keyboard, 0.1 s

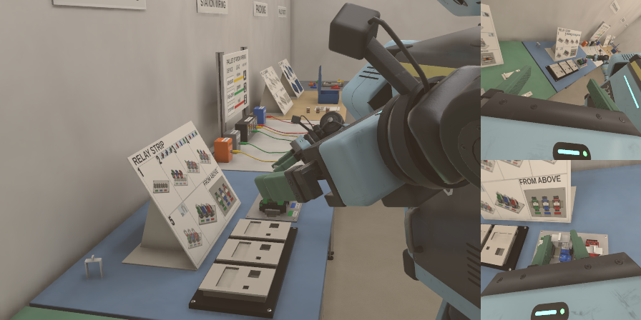R 101 419 1345, -81 59 -6, -7 0 100, 36. L 71 117 409, -37 34 87, 83 -29 47, 110. Base. Camera 542, -1 28 96, 100 3 0

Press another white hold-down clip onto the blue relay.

R> x35
